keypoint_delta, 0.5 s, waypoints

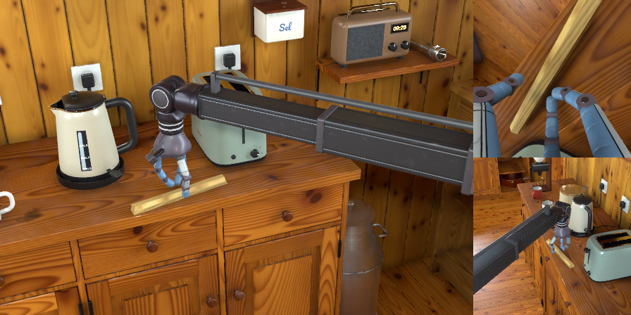R -174 822 1361, -2 100 3, -53 -3 85, 33, tips 0 -56 147, 7 4 147, -8 4 147. Camera 857, -1 48 87, 100 2 0

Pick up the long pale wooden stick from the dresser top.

R501522500497500504502501496t500501500i500500500m500500500
